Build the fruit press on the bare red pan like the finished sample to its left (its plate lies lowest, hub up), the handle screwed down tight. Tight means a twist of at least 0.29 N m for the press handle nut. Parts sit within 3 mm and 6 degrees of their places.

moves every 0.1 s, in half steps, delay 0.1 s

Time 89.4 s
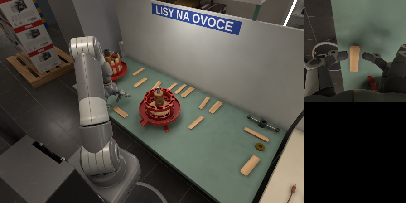C545 R418720470500600500569501572039t500468658i530624658m500530660r470623658e433581402

R495498503
hold
hold
hold
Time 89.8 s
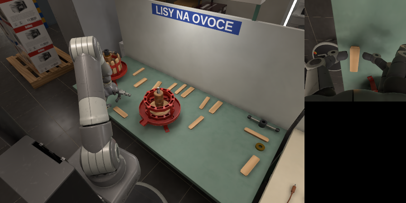C545 R417720470500600500569501572039t500468658i530623658m500530660r470625657e433581402

R500514500
R500528500
R500536500
R502534501
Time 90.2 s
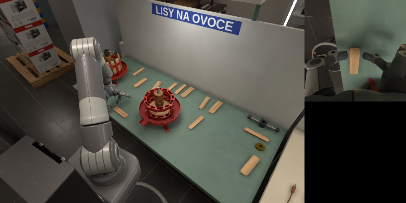C545 R417724470500600499569501572039t500468658i530623658m500530660r470625657e432583403

R501526498
R500518500501500498500
R500510500
hold
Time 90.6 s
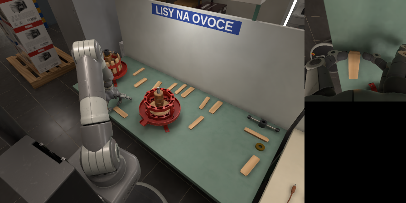C545 R417729470500600500569500572039t500468658i530623658m500530660r470625657e431586406

hold
hold
Rt500505500m500495500
hold
Rt500505500m500495500
